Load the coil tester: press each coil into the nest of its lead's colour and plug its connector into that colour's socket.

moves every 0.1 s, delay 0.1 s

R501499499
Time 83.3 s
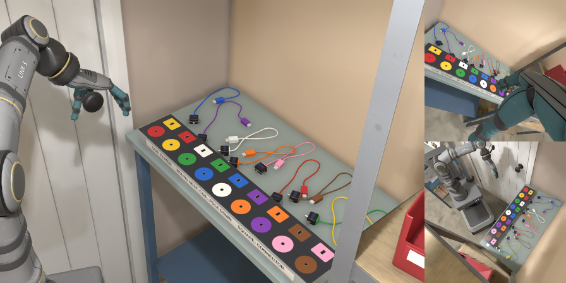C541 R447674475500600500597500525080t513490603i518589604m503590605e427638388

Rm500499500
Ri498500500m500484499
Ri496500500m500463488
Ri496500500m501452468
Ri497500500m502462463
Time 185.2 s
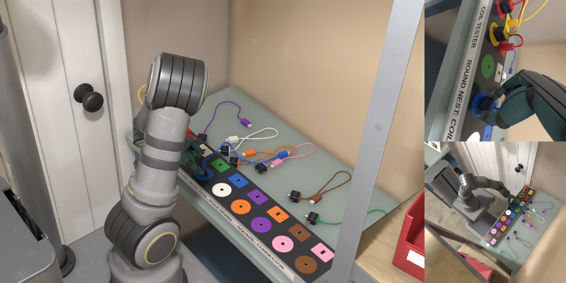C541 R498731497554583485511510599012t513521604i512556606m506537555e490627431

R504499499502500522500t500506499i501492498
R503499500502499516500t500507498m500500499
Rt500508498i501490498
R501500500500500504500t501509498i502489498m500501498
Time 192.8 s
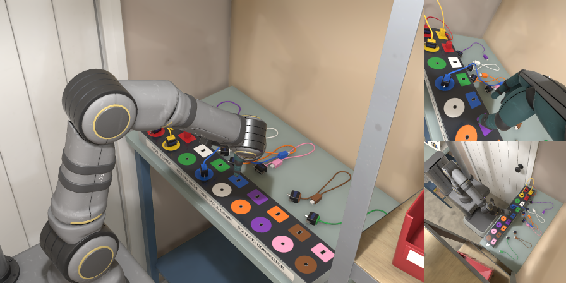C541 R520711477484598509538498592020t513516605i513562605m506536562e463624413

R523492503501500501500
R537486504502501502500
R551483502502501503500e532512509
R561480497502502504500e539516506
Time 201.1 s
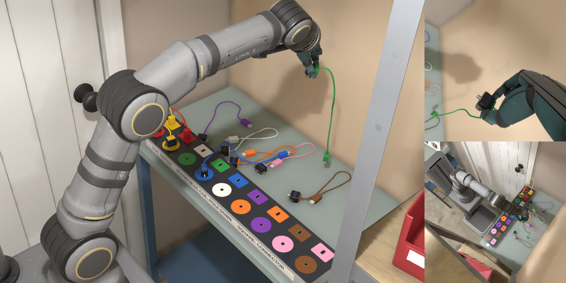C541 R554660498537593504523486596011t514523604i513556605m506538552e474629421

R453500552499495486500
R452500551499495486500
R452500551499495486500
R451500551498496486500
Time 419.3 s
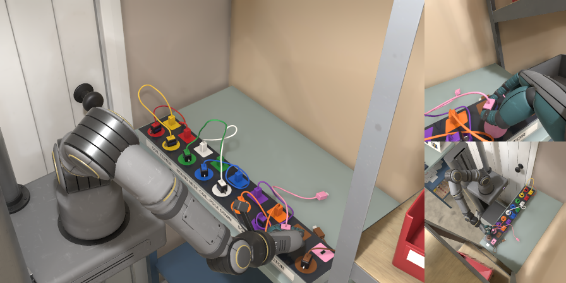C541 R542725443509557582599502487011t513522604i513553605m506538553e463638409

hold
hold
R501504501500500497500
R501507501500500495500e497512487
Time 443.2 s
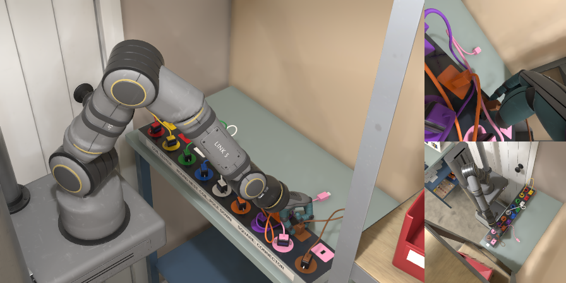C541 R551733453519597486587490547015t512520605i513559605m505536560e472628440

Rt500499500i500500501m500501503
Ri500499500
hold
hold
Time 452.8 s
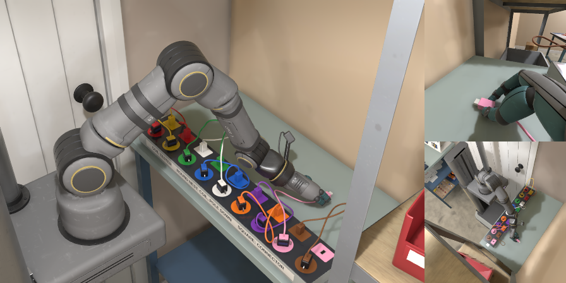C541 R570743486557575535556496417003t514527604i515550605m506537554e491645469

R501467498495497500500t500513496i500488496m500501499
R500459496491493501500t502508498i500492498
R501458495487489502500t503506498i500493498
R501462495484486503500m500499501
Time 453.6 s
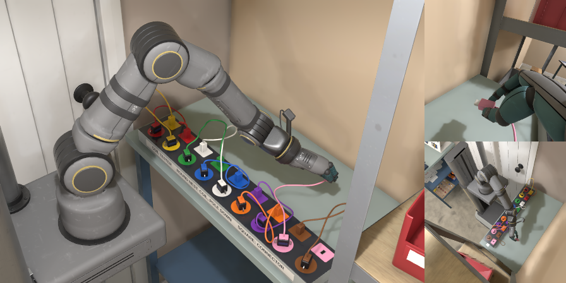C541 R570723483548584526571480433004t513527604i514551606m506537554e479633465

R501473489482485504500
R500475487482485504500
R500477485482485503500
R499479482481485503500
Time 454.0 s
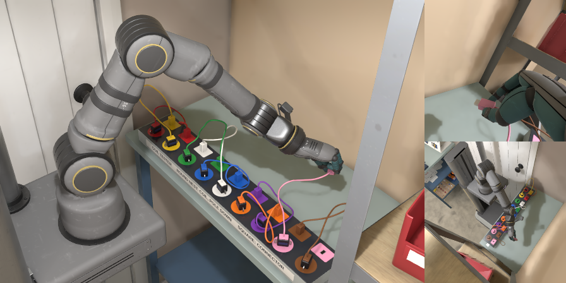C541 R570715479541590516582471451004t513527604i514551606m506537554e473628463

R499481480481485503500
R498484478482485503500
R498487476482485504500
R498489475482486504500
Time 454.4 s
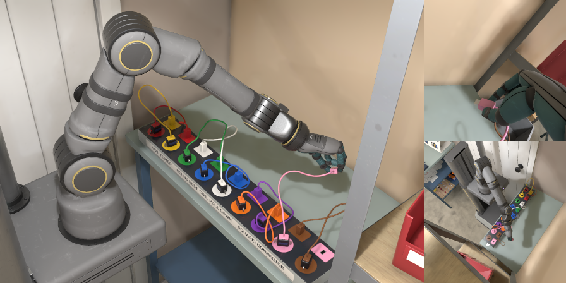C541 R569708473536593502590466473004t513527604i514551606m506537554e469626460

R498492474482485504500
R497494474482485503500
R497496473482485503500
R497498473482485503500
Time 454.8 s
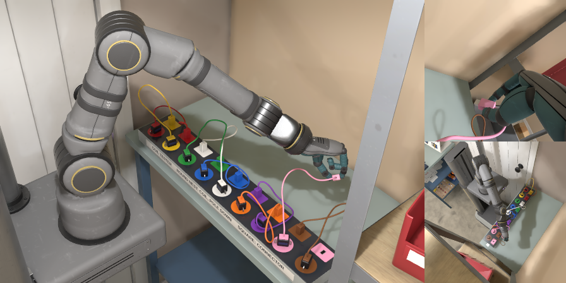C541 R568705464533594489594467496004t513527604i514551606m506537554e465624457

R497500473482485504500
R498501473482485504500
R498502473482486504500
R498503473482486503500
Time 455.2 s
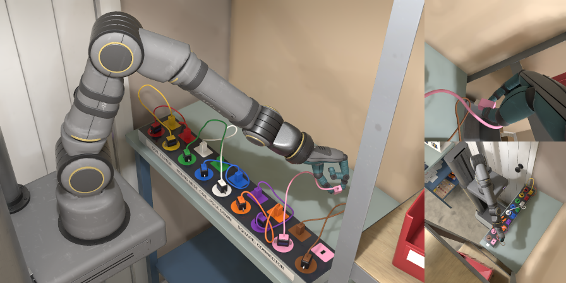C541 R567705454532591475594472519004t513527604i514551606m506537554e464623455

R498505473482485503500
R499506473482485503500
R500509474482485504500
R500512475482485504500
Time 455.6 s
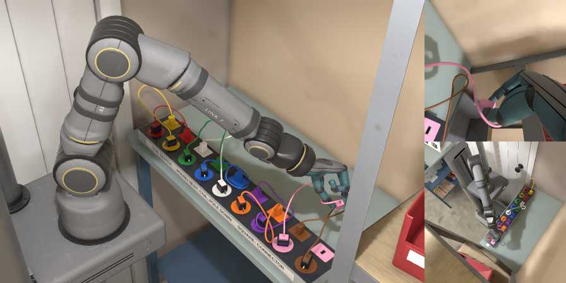C541 R567706445535586462590481540004t513527604i514551606m506537554e464623450

R500519477482485503500
R499528479483486503500
R497538487487489502500
R493544497492493502500
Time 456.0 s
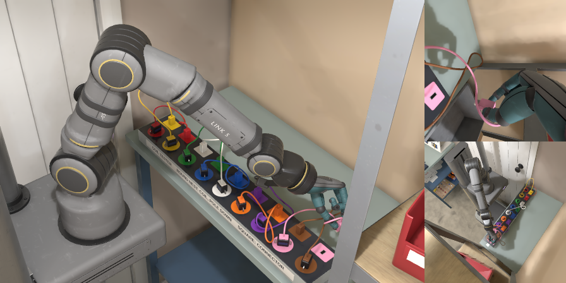C541 R567711436539578451582495557004t513527604i514551606m506537554e468625445

R489538508
R486527515
R489514513
hold
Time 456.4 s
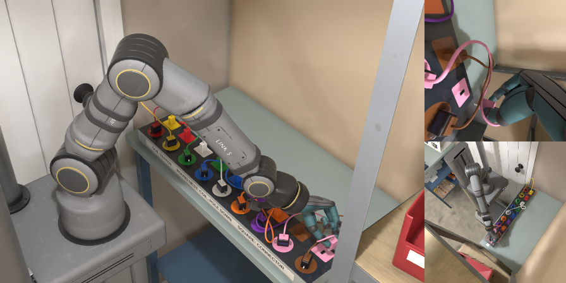C541 R564724437541575448579500562004t513527604i514551606m506537554e474628445

hold
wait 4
R501499501
hold
hold
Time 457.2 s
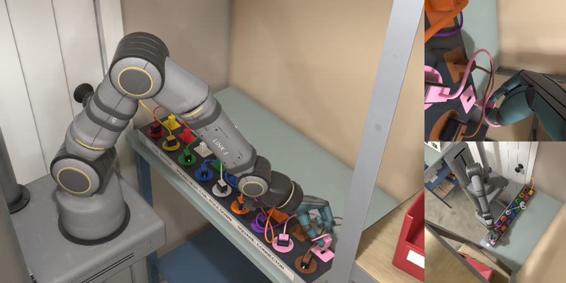C541 R562725439540575448579500562004t513527604i514551606m506537554e474628446

hold
R500504500501500498500e503502493
R500508501503500496500t500506499i500493498
R499511501503500496500i500494498m500500501
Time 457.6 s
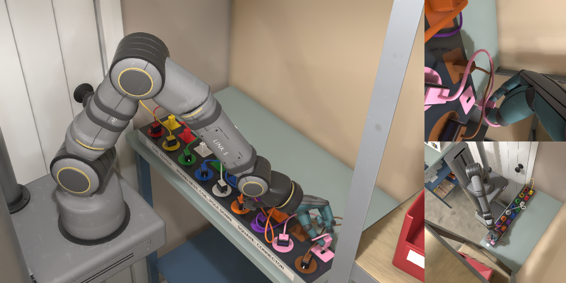C541 R562726439541575449579499562004t513527604i514551606m506537554e474628446

R500510501t500505499
R500508501m500500502
R500506500
R501504501
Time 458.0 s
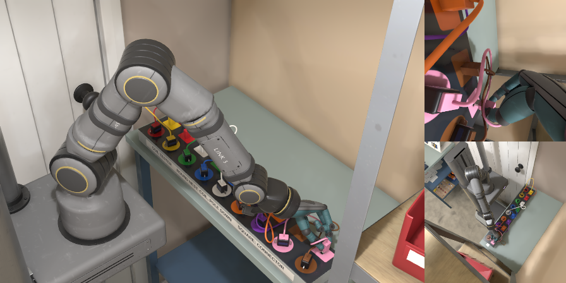C541 R562729439544575450578495562004t513526604i513551605m506537555e477629443

R502502501
R503502502
R503502502t501508498i501493498
R501502501i501492498m500500499
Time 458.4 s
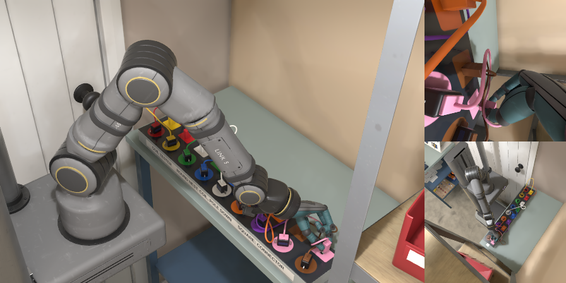C541 R562729440544575450579495562005t512526604i513550605m506537556e477630443

R499501500501500501500t502510497i502491497m500500498
R498501500506502504500i502490497
R498501500511505508500t503511497i502489496m500501498
R500501500516506512500
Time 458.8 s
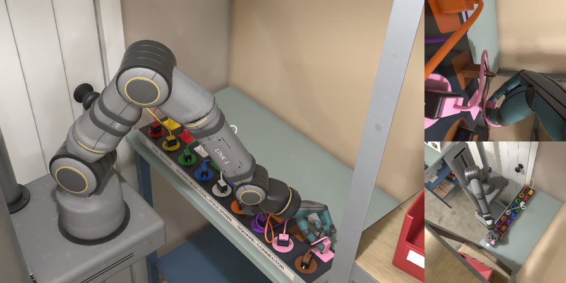C541 R562730440542577452579495561004t511527604i514550605m506537554e477630443

R501501499517506513500
R501501499518505514500
R502500498518504513500
R502500498519504512500
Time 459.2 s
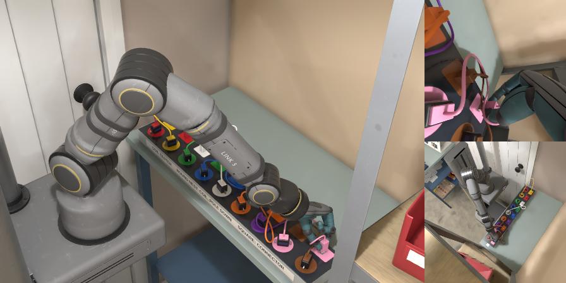C541 R562730440527590466584496555004t512527604i513550605m506538553e476630437

R502499497518504511500
R502499498513503508500
hold
hold
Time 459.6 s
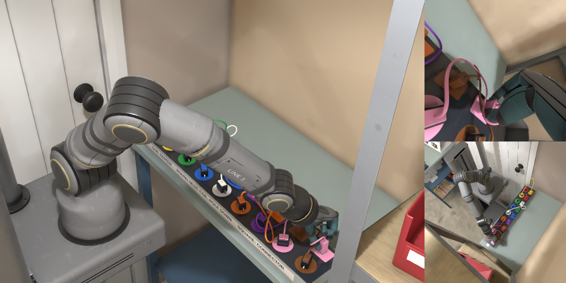C541 R562730440515597482586496550004t512527604i513550605m506538553e475634424

Rt502508498i501493498
Rt502507498i501494498
Rt501505499i500496499m500499501
Rm500499502
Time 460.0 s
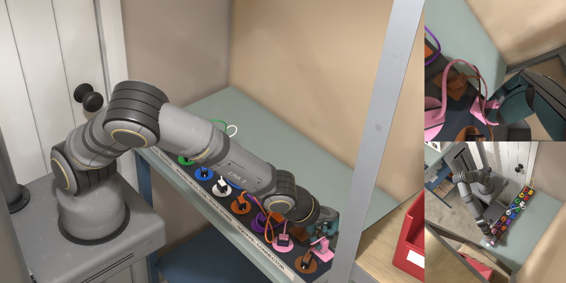C541 R562730440514598484586496550005t512526604i513550605m506538553e475635423

Ri500495499m500499503
R501501499503498502500t502510498i502490497m500500502
R501501498506494504500t502514496i502486495m499500500
R501501497507494504500t503517494i503483493
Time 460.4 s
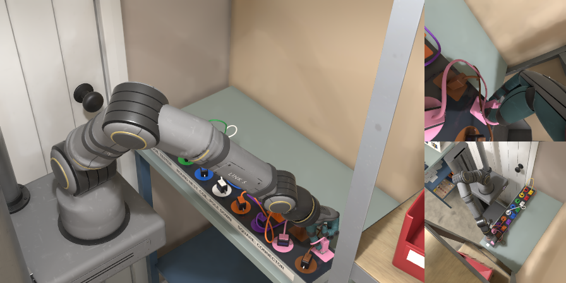C541 R562730440513598485586496551004t512527604i513551606m506537555e474635422

R501503498t503519493i504481492m500501498
R501503499503498501500t503520492i504479491
R500503500t503521492i501478490
Ri496483492
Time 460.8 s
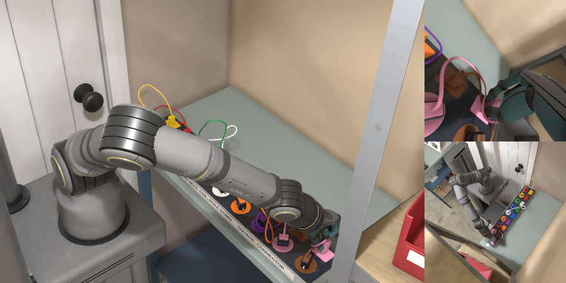C541 R562731440511599491584496555000t510532603i519547605m506538553e474640415

Ri500480490
hold
hold
hold
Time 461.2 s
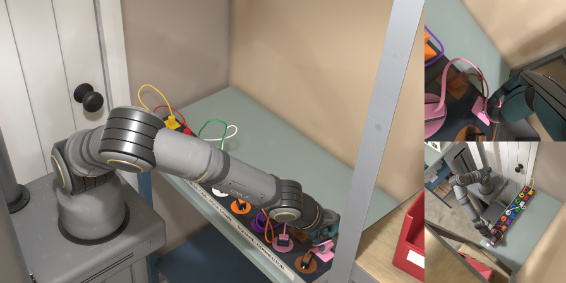C541 R562731440511599492583496555000t507532603i514548605m506538553e474640414

R501500499t507515495i503482492
R500498500t506512496i502484494
R500496500t506510497i502486495
R500494501t505509497i502487495
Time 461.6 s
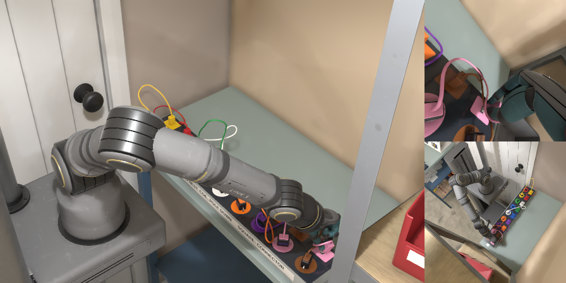C541 R562730440511599492583496555000t509532603i513549606m506538553e474640414

R500493501t503505499i501491497
R500494502t502502500i501494498m500500501
R500496501m500499502
Rm500499503
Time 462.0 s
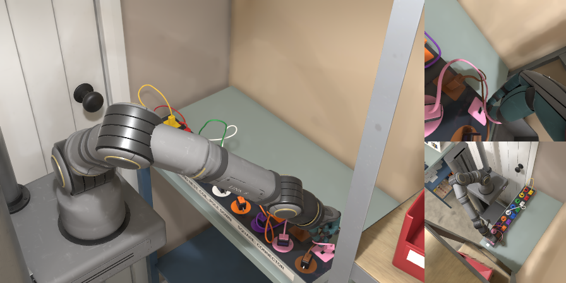C541 R562728440511599491583496555000t512533603i514544604m506538553e473639415

hold
hold
Rm500500501
hold
R501500501i500500501m500500501
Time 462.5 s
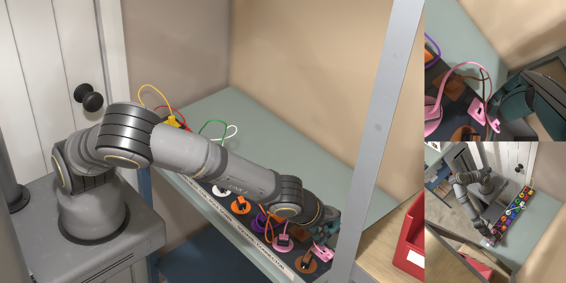C541 R562728440511599492583496555000t513533603i514544604m506537556e472639415

R504499502501504501500t500496501i499505501m500500502
R506499502502508501500t500489501i499512501m499501503
R507499501503514502500t500486501i499516500m499500505
R507499500504518503500t500488500
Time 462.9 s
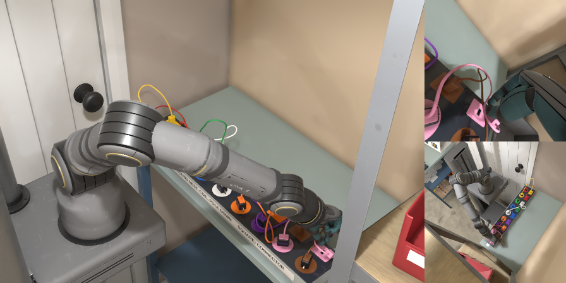C541 R562728440510599492585496552000t513530604i513548605m506537558e473638416

R507498498504520503500t500493500m500499503
R507498497505522504500
R506498496505522504500
R505499496505522504500
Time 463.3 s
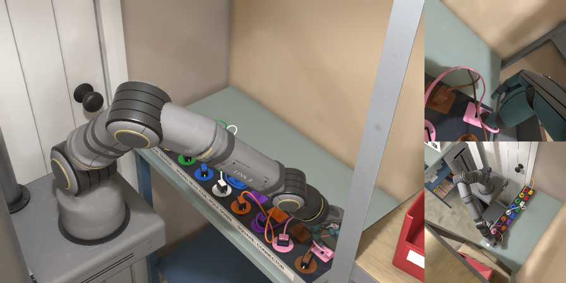C541 R564728440505600495595497532017t513519604i513561605m505537562e476635424

R504499496505522503500
R503499495505522503500
R502499495505523503500
R501499494505523504500
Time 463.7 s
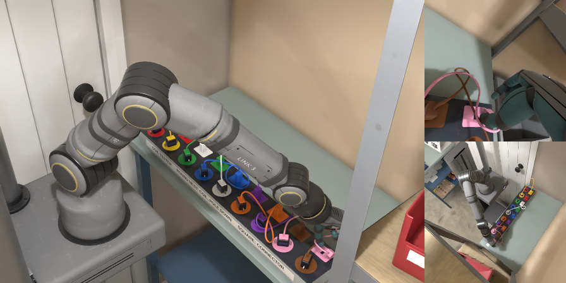C541 R566728439500600501600500507018t513518604i513561605m505536562e478633433

R501500494504522504500
R501500494504522504500
R500500495505522504500
R500500495505522504500
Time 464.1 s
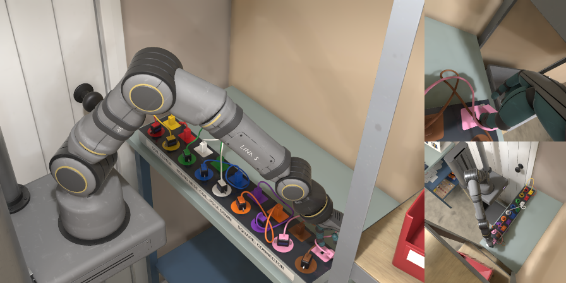C541 R566728437496600508598505481018t513518604i513561605m505536562e480632442

R499500494505522503500
R499500494505522503500
R499501495505523504500
R499501495505523504500
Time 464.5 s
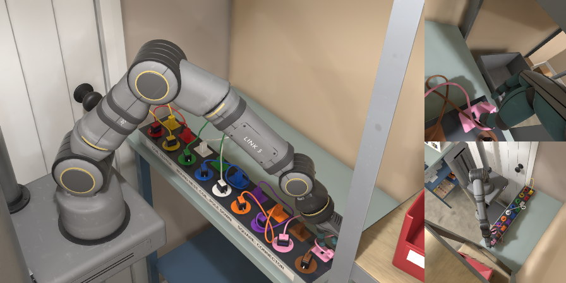C541 R565728435495599515590511458018t513518604i513561605m505536562e481632449

R499501495504522504500
R498501495504521503500
R498501496504518503500
R499501497503514502500
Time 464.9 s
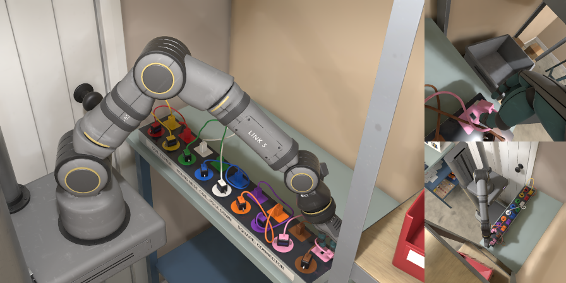C541 R565728434496598522576517437018t513518604i513561605m505536562e483633454

hold
R500500499501504501500
hold
hold
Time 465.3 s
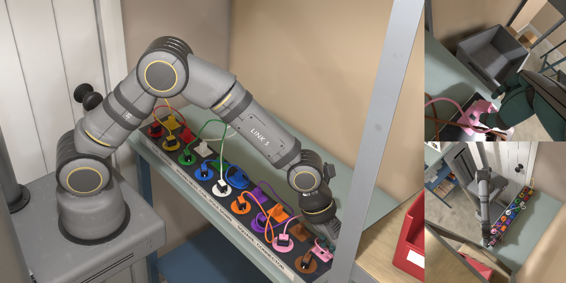C541 R565728433497597525567520429018t513518604i513561605m505536562e484634455

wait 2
Rt500501500i500501500
R500501500501500498500t500502500i500500501
R500503500502501495500t500506499i500496499m500500499
R499505501504502490500t500502500i500499500m500500501
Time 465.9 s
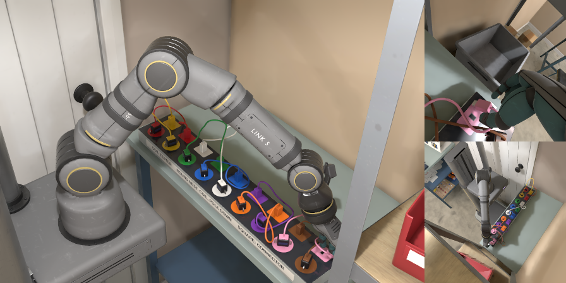C541 R565728433497597525567521429017t513519604i513561605m505536562e484634455

R499506501506503487500t500502500i500498500m500500501
R498506502505503489500t500504499i500496499m500500499
R499505501503502493500t500499500i500501500m500501500
Rt500504499i500496499m500500499
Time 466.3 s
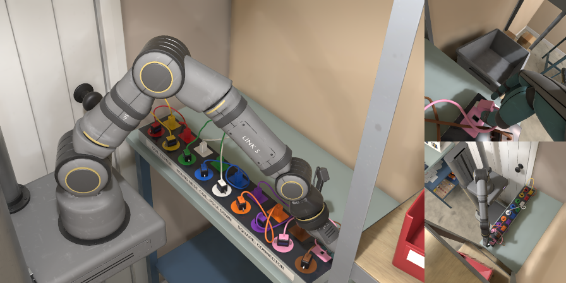C541 R565730433509595530567517428013t513522604i513559605m505536562e482633453

Rt500497501i500501501m500500501
Rt500501500i500498500
Rt501505499i501495499m500500498
Rt500498500i499500500m500500501
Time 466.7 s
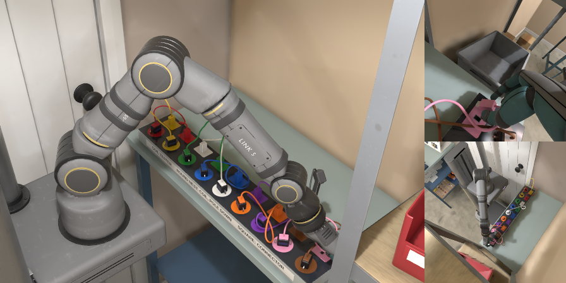C541 R565731433512594531567515427012t513522604i513558605m505536562e482633453

Ri499502501m500500501
Rt499501501i499499501m500500501
Rt500503501i500496501
Ri500494500
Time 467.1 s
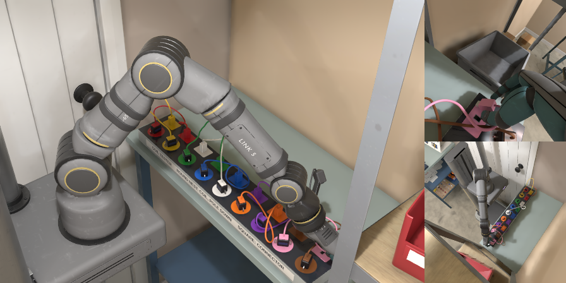C541 R565731433512594531567516427012t513522604i512558606m505536563e482633453

Rt500505500i500494500
Rt500505500i501493500
Rt500502500i501496500
Rt500506498i501493497
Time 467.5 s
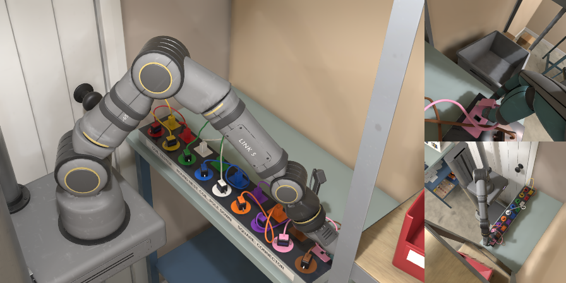C541 R565731433512594531567516427005t513526605i513552606m505536562e482633453

Rt501511496i502488495m500500497
Rt502516494i502486494
hold
Ri503486495m500500497
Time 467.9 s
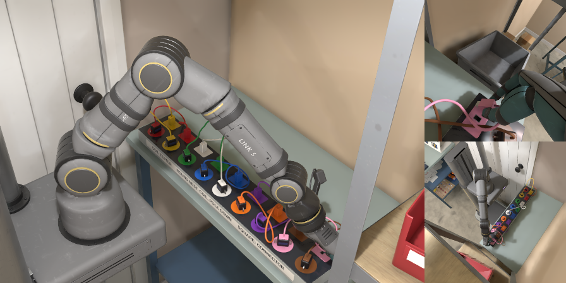C541 R565731433512594531567516427004t513527604i513550605m505537560e482633453

hold
Rm500500497
hold
Rm500500497
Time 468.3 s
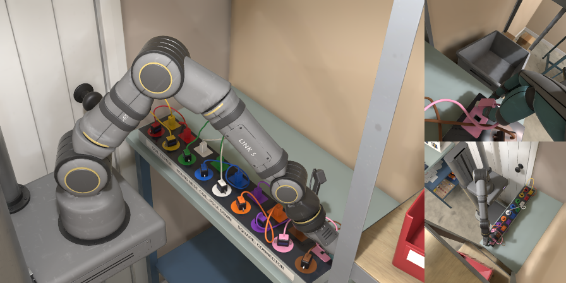C541 R565731433512594531567516427003t513528604i515550606m505537557e482633453

hold
hold
R500498501498497499500m500501498
R500497501496494499500
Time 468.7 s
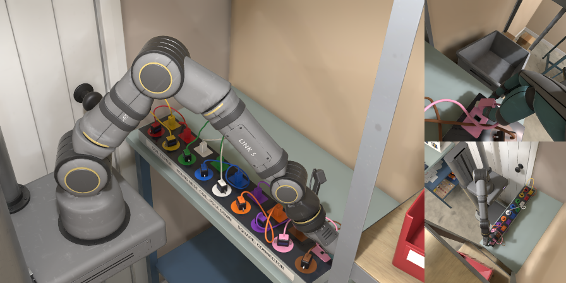C541 R565731433512594531567516427003t513528604i515550606m505537555e482633453

R500496502493489499500
R500496502490485498500t503514495
R500496502488482498500
R500497502487481498500
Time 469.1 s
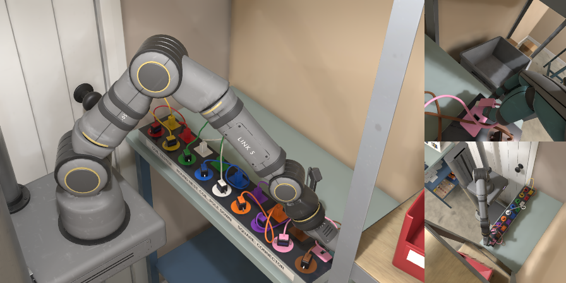C541 R565730434510596526574510434003t513528604i515550606m505538553e481632453

R501497503486480498500
R501497503486480497500
R500498504486481497500
R500498504487481498500t501514495
